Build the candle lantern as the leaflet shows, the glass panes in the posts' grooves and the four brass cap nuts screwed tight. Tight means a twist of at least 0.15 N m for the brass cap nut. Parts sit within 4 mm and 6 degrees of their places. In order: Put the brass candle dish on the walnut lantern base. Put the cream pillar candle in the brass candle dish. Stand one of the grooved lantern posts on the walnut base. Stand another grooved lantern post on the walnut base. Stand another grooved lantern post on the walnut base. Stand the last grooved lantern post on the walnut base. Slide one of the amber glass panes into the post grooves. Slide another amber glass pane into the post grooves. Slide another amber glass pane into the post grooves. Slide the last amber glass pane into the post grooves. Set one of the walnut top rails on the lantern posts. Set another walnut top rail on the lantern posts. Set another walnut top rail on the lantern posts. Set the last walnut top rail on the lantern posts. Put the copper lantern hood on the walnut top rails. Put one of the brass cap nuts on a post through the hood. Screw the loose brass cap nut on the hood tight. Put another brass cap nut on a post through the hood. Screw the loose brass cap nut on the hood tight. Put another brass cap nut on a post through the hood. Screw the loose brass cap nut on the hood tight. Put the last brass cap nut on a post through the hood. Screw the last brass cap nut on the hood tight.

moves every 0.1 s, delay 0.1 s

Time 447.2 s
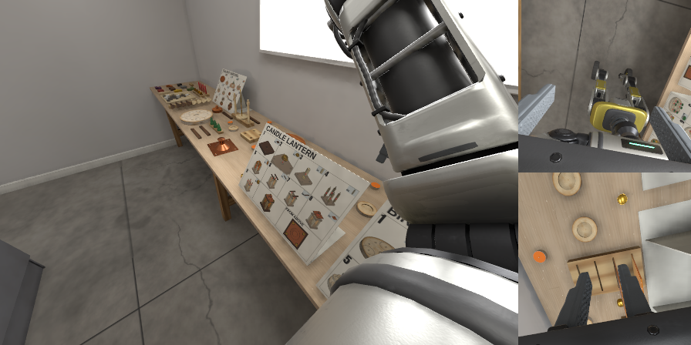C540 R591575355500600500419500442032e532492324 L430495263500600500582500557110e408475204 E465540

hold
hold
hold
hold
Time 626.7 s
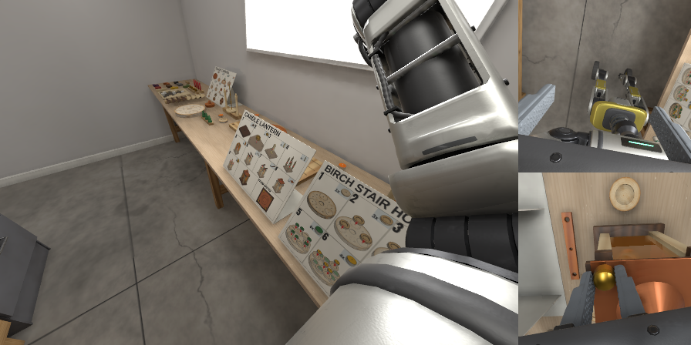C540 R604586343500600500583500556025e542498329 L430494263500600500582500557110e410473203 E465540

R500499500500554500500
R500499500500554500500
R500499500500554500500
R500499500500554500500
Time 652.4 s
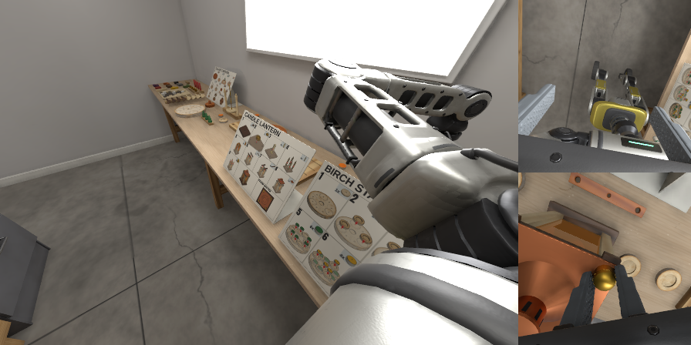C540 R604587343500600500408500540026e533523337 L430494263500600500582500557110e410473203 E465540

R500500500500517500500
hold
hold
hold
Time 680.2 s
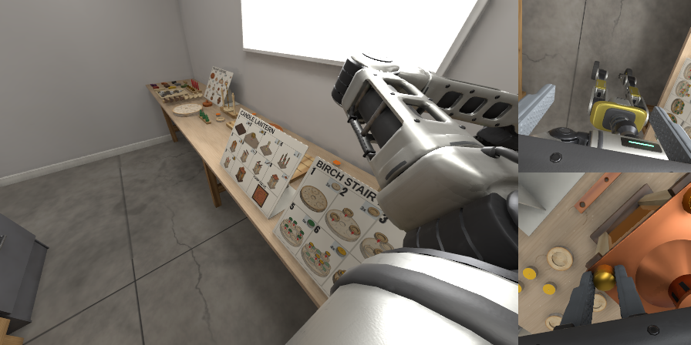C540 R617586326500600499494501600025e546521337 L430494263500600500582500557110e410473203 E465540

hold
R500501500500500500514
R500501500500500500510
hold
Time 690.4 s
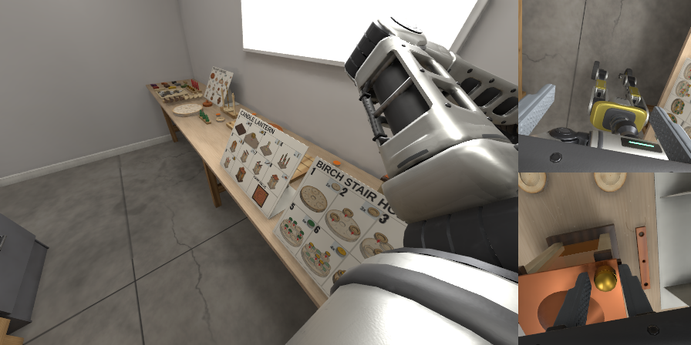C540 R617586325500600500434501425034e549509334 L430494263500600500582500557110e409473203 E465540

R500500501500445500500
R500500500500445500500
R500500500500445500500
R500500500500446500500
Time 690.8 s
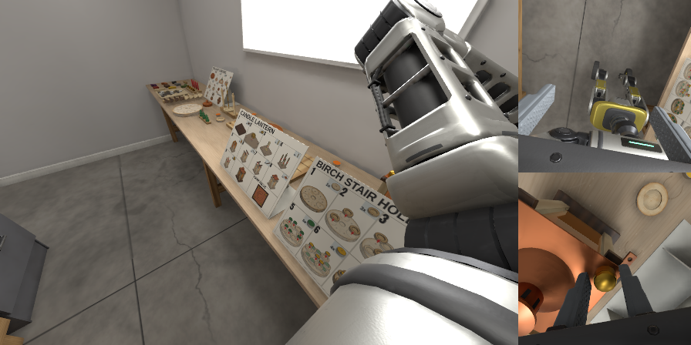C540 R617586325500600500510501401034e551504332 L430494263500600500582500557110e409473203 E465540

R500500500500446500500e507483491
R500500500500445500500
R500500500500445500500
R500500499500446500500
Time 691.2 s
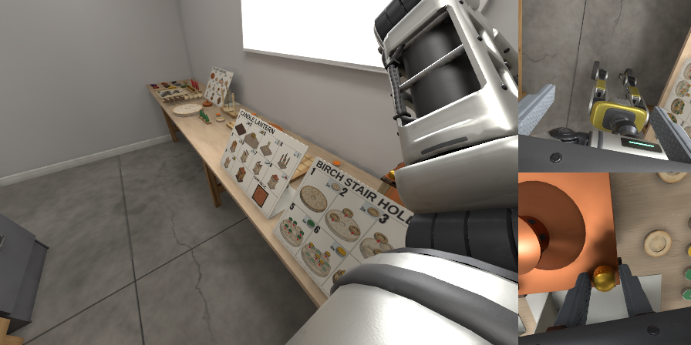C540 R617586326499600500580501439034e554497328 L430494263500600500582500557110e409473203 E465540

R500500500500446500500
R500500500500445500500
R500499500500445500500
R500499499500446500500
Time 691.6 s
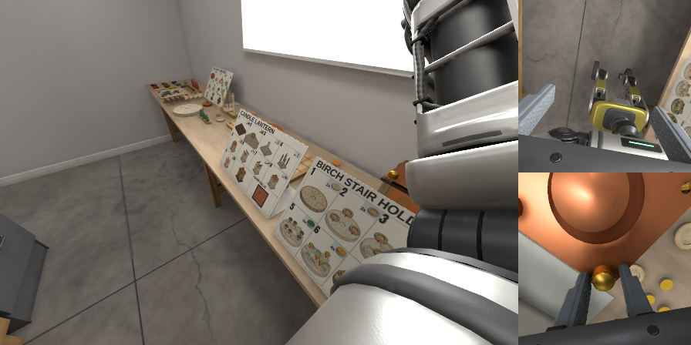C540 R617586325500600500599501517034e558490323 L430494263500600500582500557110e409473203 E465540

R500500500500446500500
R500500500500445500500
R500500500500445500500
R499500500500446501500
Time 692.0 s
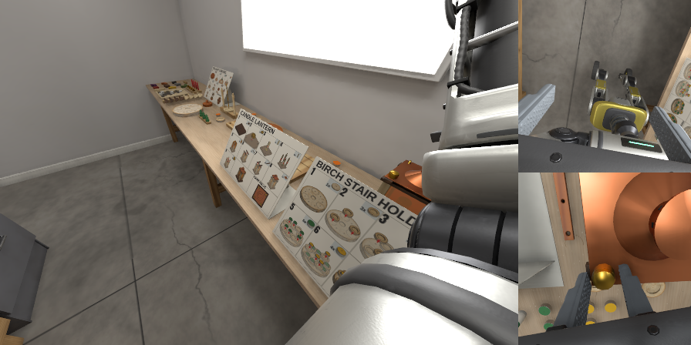C540 R617586325500600500555500583034e564484315 L430494263500600500582500557110e409473203 E465540

R500500500500450500500
R500500500500468500500
hold
hold
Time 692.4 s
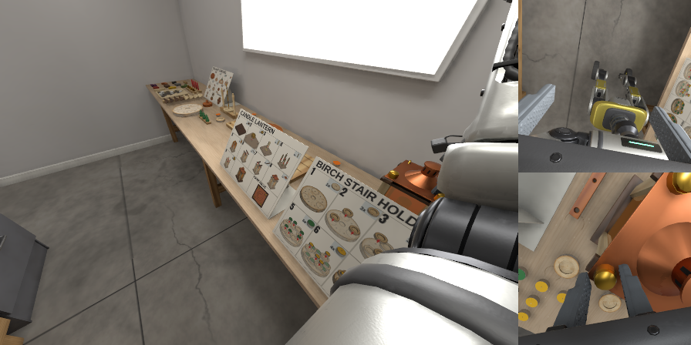C540 R617586325500600499510501600034e568481310 L430494263500600500582500557110e409473203 E465540

hold
R501500500500500500466
hold
hold
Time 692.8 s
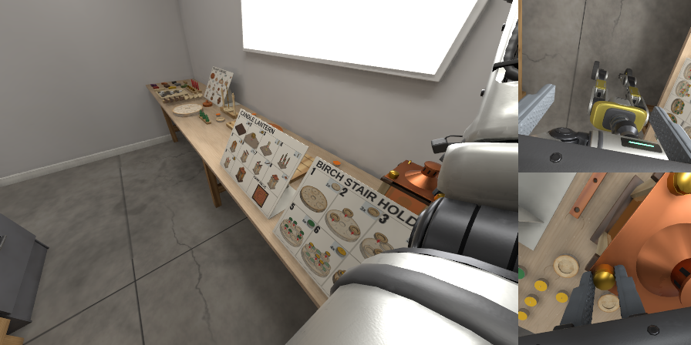C540 R617586325500600499510501600025e568481310 L430494263500600500582500557110e409473203 E465540

hold
R500500500500504500500
R500500500500523500500
R500500500500543500500
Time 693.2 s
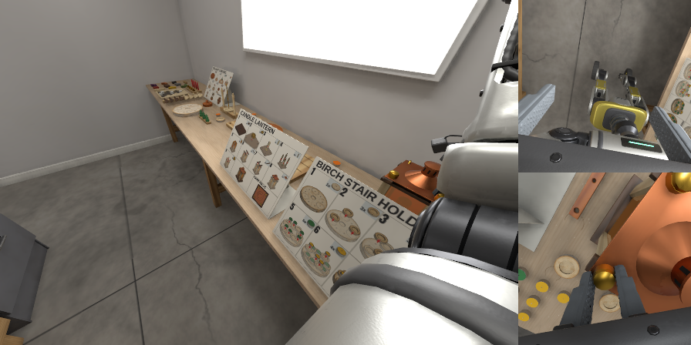C540 R617586325500600499524501597025e567482312 L430494263500600500582500557110e409473203 E465540

R500500500500553500500e483513520
R500500500500555500500
R500500500499554500500
R500500500499554500500
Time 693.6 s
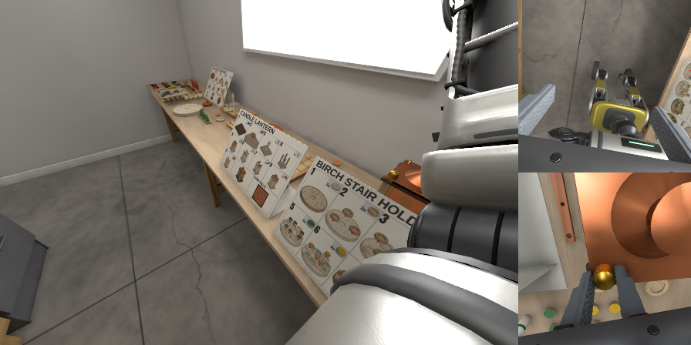C540 R617586325499600500586501551025e560487320 L430494263500600500582500557110e410473203 E465540

R500500500500554499500
R500500500500555499500
R500500500500555500500
R500500500500554500500
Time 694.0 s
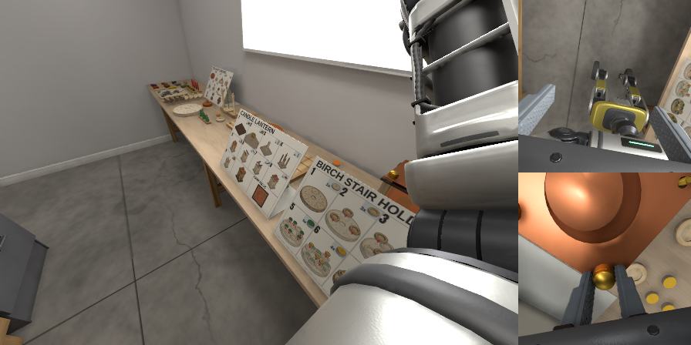C540 R617586325499600500596501472025e555494326 L430494263500600500582500557110e410473203 E465540

R500500500500554500500
R500500500500555500500
R501500500500555500500
R501500500500555500500
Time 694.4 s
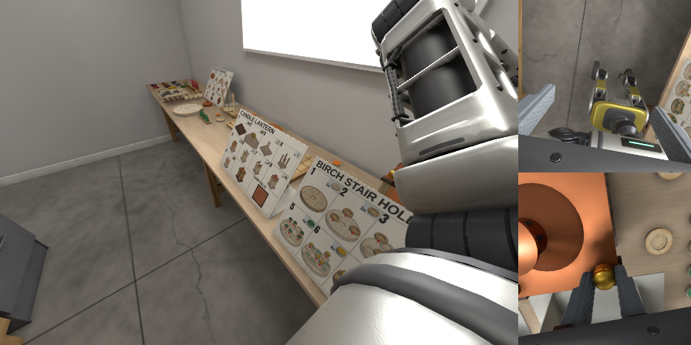C540 R617586325500600501545501411025e552501330 L430494263500600500582500557110e410473203 E465540

R501500500500555500500
R500500500500554500500
R500500499500554500500
R501500499500555500500
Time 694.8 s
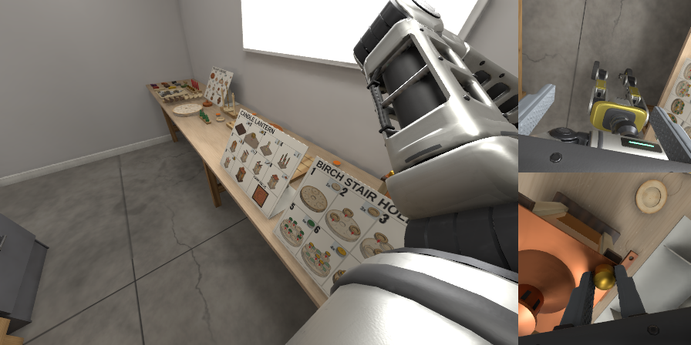C540 R617586326500600501466501406025e549507333 L430494263500600500582500557110e410473203 E465540

R501500499500555500500
R501500499500555500500
R501500499500555500500
R500500499500555500500
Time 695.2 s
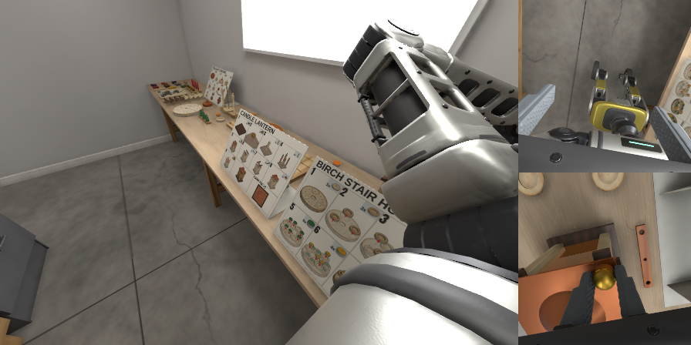C540 R617586326500600501408501461025e548512335 L430494263500600500582500557110e410473203 E465540

R500500499499554500500
R500500499499554500500
R500500499500555500500
R500500499500555500500
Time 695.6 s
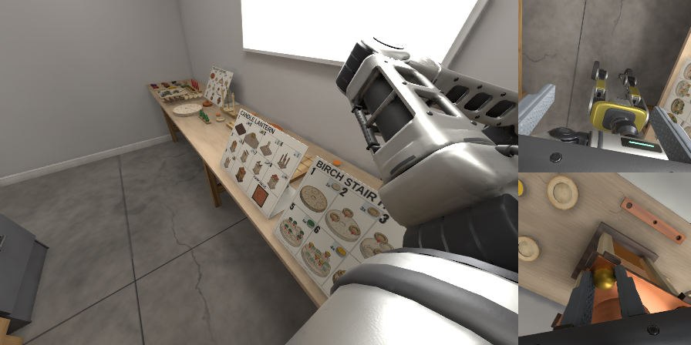C540 R617586325501600500408501540025e547517336 L430494263500600500582500557110e409473203 E465540

R500500500500555500500
R500500500500555500500
R500500500500555500500
R500500499500551500500
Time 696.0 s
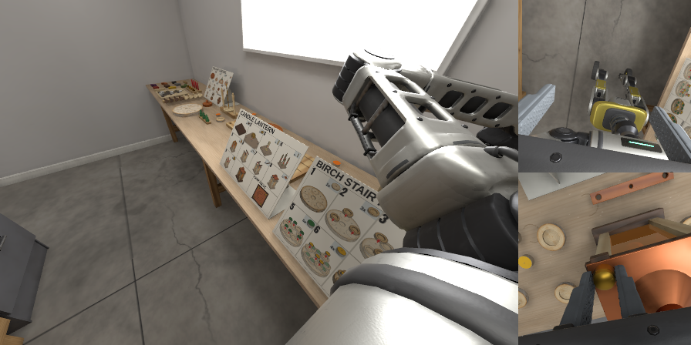C540 R617586325500600499466501594025e546520337 L430494263500600500582500557110e409473203 E465540

R500500500500532500500
R500500500500512500500
hold
hold
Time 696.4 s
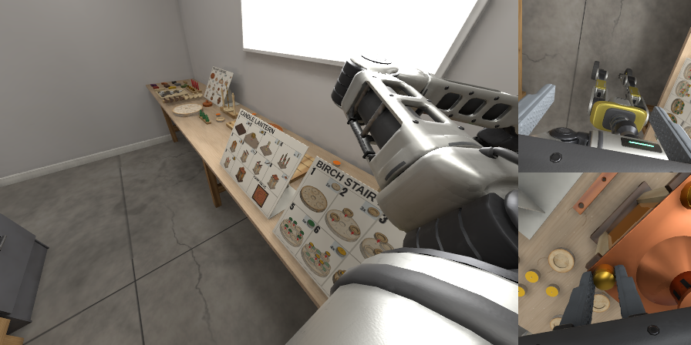C540 R617586325500600499495501600025e546521337 L430494263500600500582500557110e409473203 E465540

R500500500500500500515
R500500500500500500509
hold
hold
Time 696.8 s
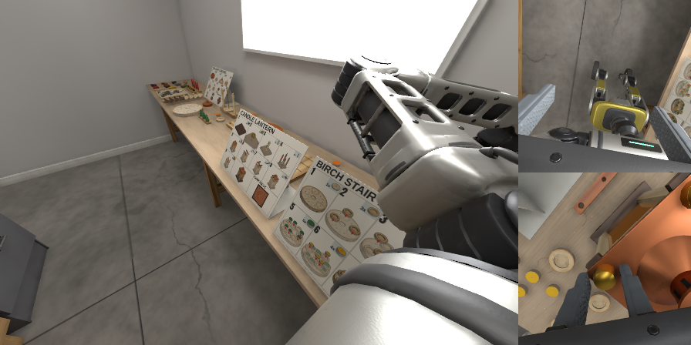C540 R617586325500600499495501600034e546521337 L430494263500600500582500557110e409473203 E465540

R500500500500496500500
R500500500500478500500
R500500500500458500500
R500500500500449500500
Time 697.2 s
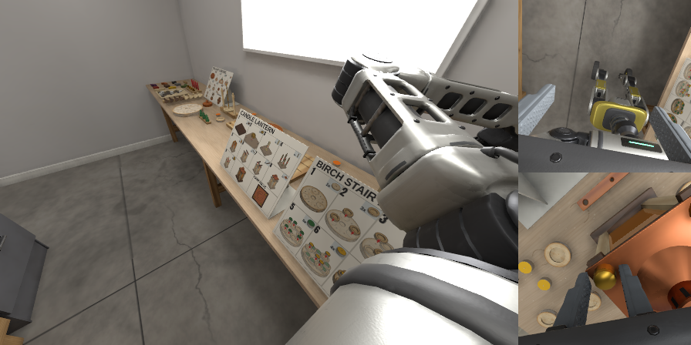C540 R617586325500600499464501593034e546520337 L430494263500600500582500557110e409473203 E465540

R500500500500447500500
R500500500500447500500
R500500500500447500500
R500500500500447500500
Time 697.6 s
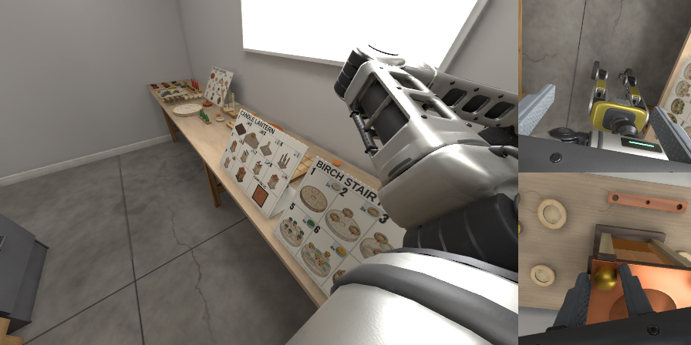C540 R617586325501600500408501540034e547517336 L430494263500600500582500557110e410473203 E465540

R500500500500447500500
R500500500500447500500e502487496
R500500500500447500500
R500500500500447500500
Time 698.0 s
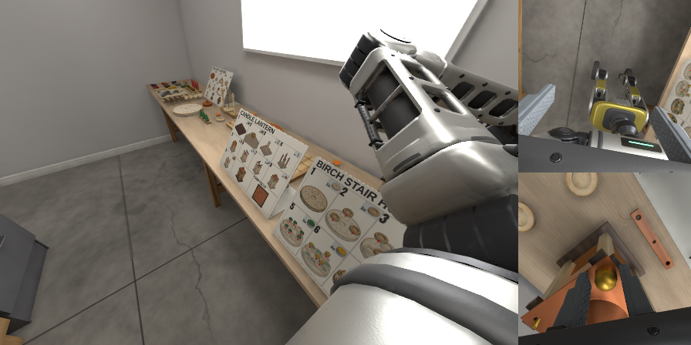C540 R617586325500600500407500463034e548512335 L430494263500600500582500557110e410473203 E465540

R500500500500447500500
R500500500500447500500
R500499500500447500500
R500500500500447499500
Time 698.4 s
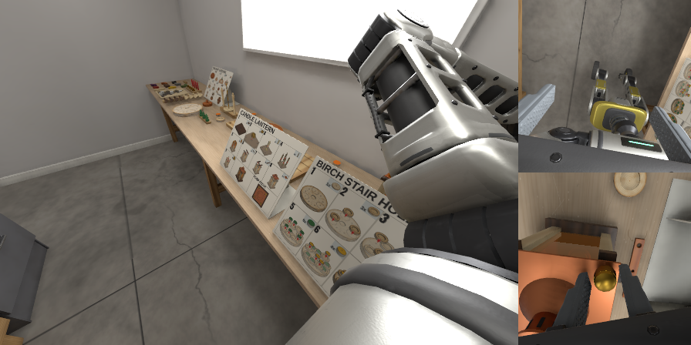C540 R617586325500600501462500408034e549507333 L430494263500600500582500557110e410473203 E465540

R499500500500448500500
R499500500500448500500
R500500500500447500500
R500500500500447500500
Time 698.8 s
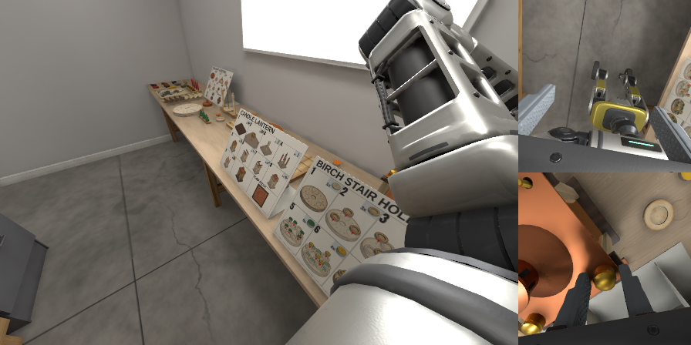C540 R617586325499600500538501408034e551502331 L430494263500600500582500557110e410473203 E465540

R501500500500447500500
R500500500500447500500
R500500500500447500500
R500500500500447500500
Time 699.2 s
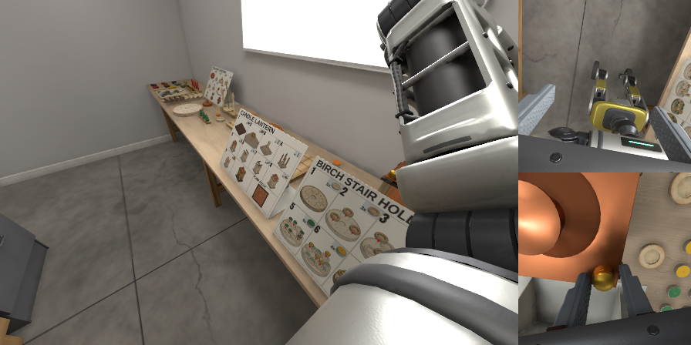C540 R617586325499600500593501462034e554496327 L430494263500600500582500557110e410473203 E465540

R500500500500447500500
R500500500500448500500
R500500500500448500500
R500500499500447500500
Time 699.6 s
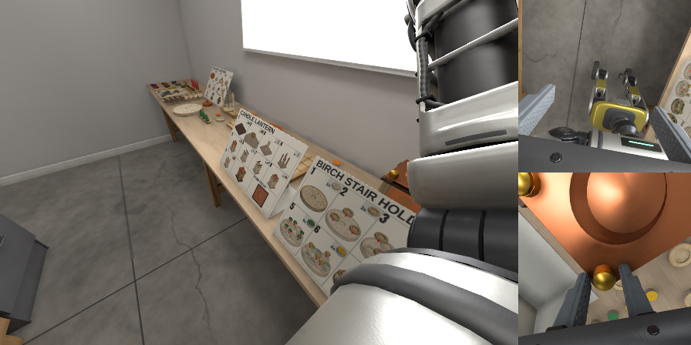C540 R617586326500600500592501539034e558489322 L430494263500600500582500557110e410473203 E465540

R500500499500451500500
R500500500500469500500
hold
hold
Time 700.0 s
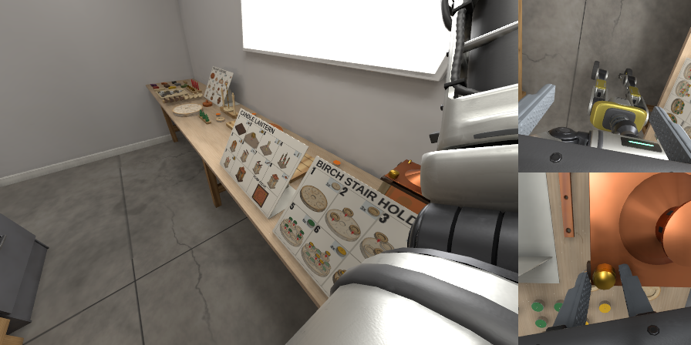C540 R617586325500600499564500577034e561486318 L430494263500600500582500557110e410473203 E465540

hold
R500500500500500500466
hold
hold
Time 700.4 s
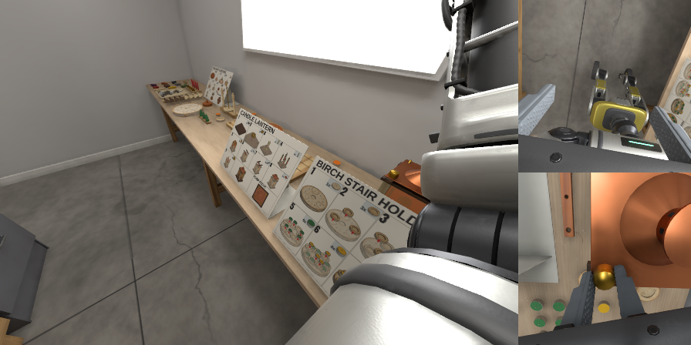C540 R617586325500600499564500577025e561486318 L430494263500600500582500557110e410473203 E465540

hold
R500500500500504500500
R500500500500523500500
R500500500500544500500
R500500500500554500500
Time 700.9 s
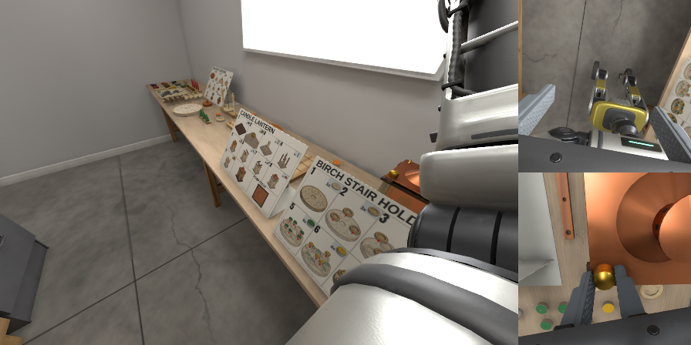C540 R617586325500600500580500560025e559488321 L430494263500600500582500557110e410473203 E465540

R500500500500555500500
R500500500500555500500
R500500500500555500500
R500500500500555500500
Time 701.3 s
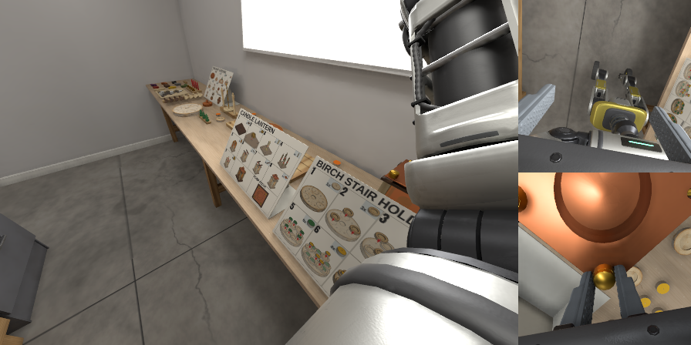C540 R617586325499600500598501482025e555495326 L430494263500600500582500557110e410473203 E465540

R500500500500555500500
R501500500500555500500
R501500500500556500500
R501500500500556500500
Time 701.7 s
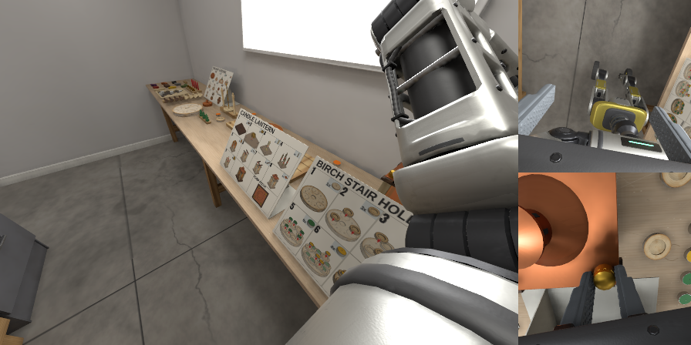C540 R617586325499600501554501416025e552502331 L430494263500600500582500557110e410473203 E465540

R501500500500555500500
R501500500500555500500
R500500500500555500500
R500500499500555500500
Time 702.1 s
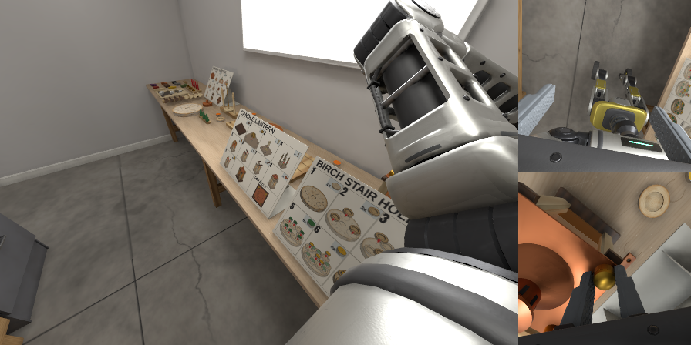C540 R617586326500600501474501403025e549508333 L430494263500600500582500557110e410473203 E465540

R500500499500556500500
R501500499500556500500
R501500500500555500500
R501500499500555500500
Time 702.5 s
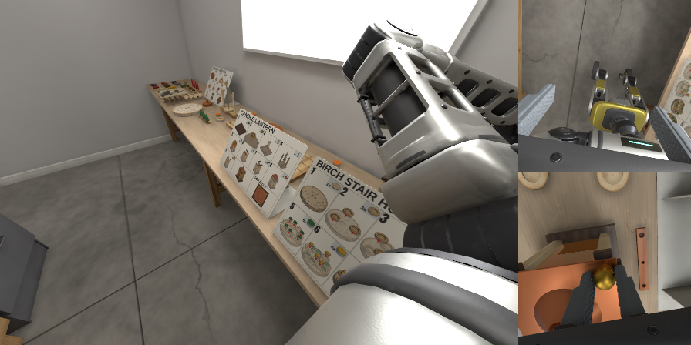C540 R617586325500600501411501453025e548513335 L430494263500600500582500557110e410473203 E465540

R501500499500552500500
R500500499500533500500
R500500500499512500500
hold
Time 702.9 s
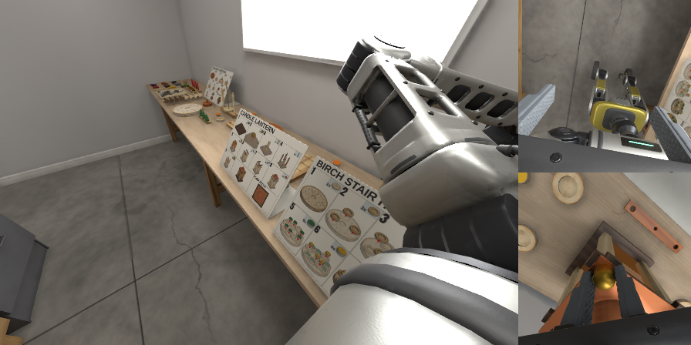C540 R617586325501600500401501511025e547515336 L430494263500600500582500557110e410473203 E465540

R501500500500501500500
R501500500500503500500
R501500499500512500500
R501500499500522499500
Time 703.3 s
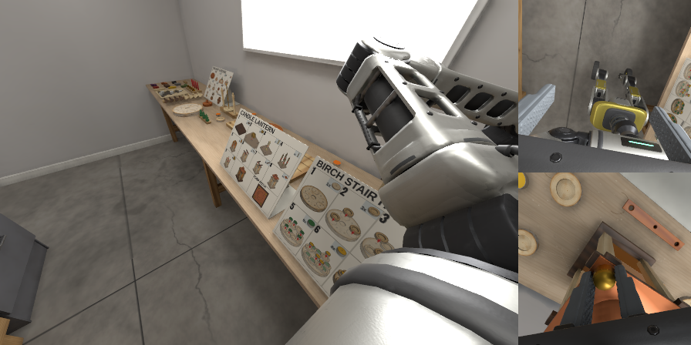C540 R617586326500600500401500515025e547516336 L430494263500600500582500557110e410473203 E465540

R500500500500528499500
R500500500500527500500
R501500500500517500500
hold
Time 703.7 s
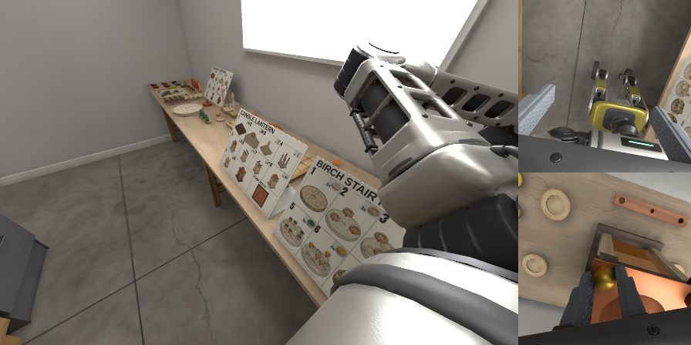C540 R617586325500600499413500549026e547518337 L430494263500600500582500557110e410473203 E465540

hold
hold
R501500500500501500517
hold
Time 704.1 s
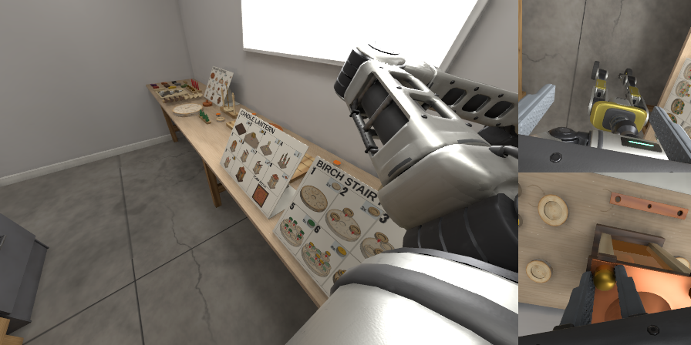C540 R617586325500600499414501551036e547518337 L430494263500600500582500557110e410473203 E465540

hold
hold
R499493500
R499480500
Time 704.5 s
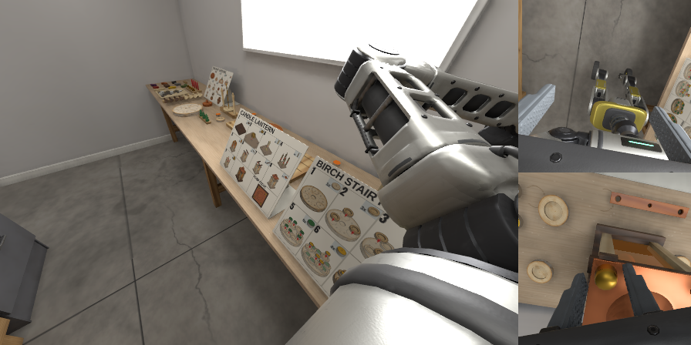C540 R617585325500600499414501552042e547517336 L430494263500600500582500557110e410473203 E465540

R500467500
R500457500
R500454500
R500457500
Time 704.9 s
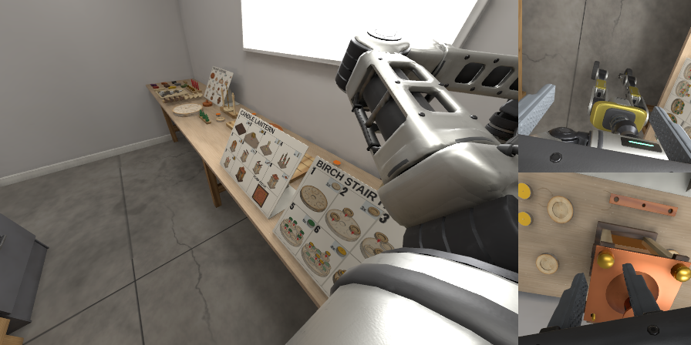C540 R617568326501600500414501551042e545512335 L430494263500600500582500557110e410473203 E465540

R500469499
R500486500
R500497500
hold
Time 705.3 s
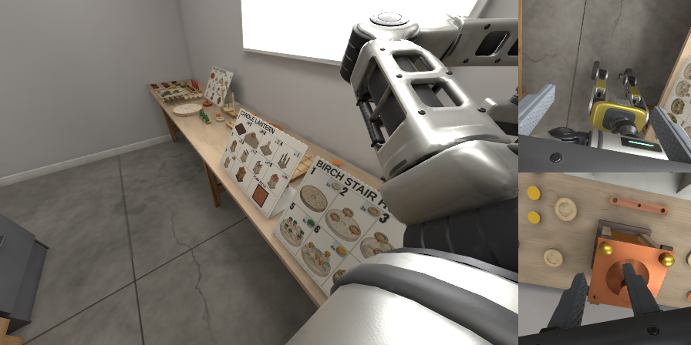C540 R617560325500600499414501551042e545509334 L430494263500600500582500557110e410473203 E465540

hold
B502500500
B508500500
B517500500
B526500500
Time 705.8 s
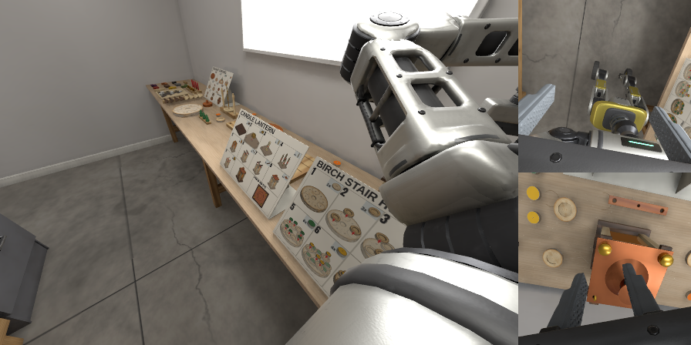C539 R617560325500600500414500551042e544509336 L430494263500600500582500557110e409473204 E465540

B535500500
B543500500
B550500501
B556500501
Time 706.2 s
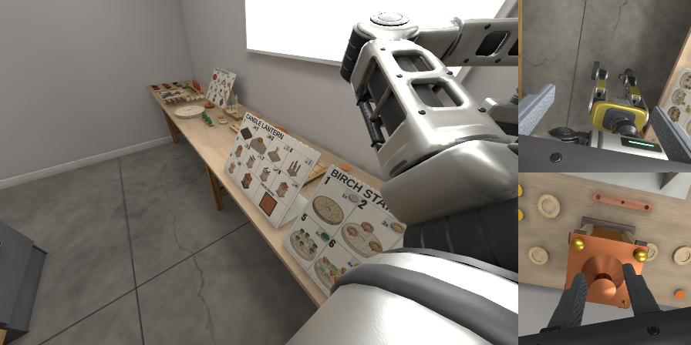C540 R617560325500600500414500551042e543509337 L430494263500600500582500557110e408473206 E465540

B561500500
B565500500
B568500500
B570500501
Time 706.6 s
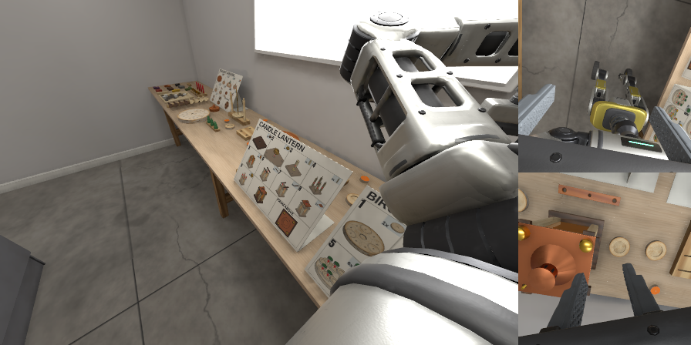C540 R617560325500600500414501551042e543509337 L430494263500600500582500557110e407473206 E465540

B570500501
B569500500
B567500500
B564500500
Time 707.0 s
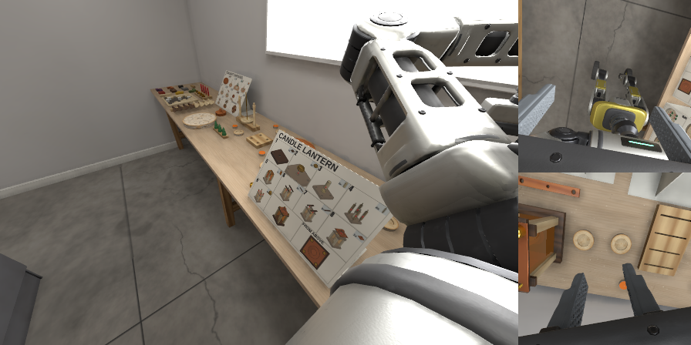C540 R617560325500600499414501551042e543509337 L430494263500600500582500557110e408473206 E465540

B559500501
B554500500
B547500500
B540500500
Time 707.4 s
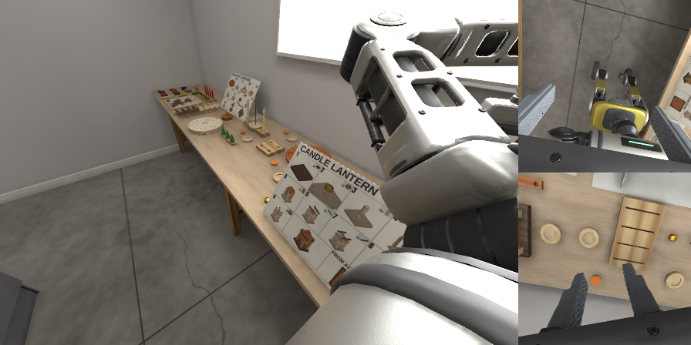C540 R617560325500600499414501551042e544509336 L430494263500600500582500557110e408473205 E465540

B532500501
B524500500
B515500500
hold
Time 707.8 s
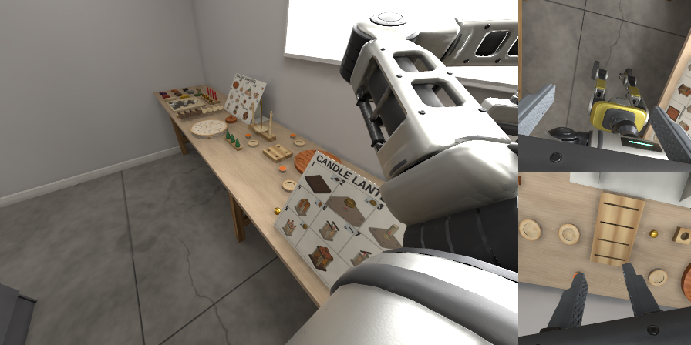C540 R617560325501600499414501551042e545509334 L430494263500600499582500557110e410473203 E465540

hold
R501500499
hold
hold
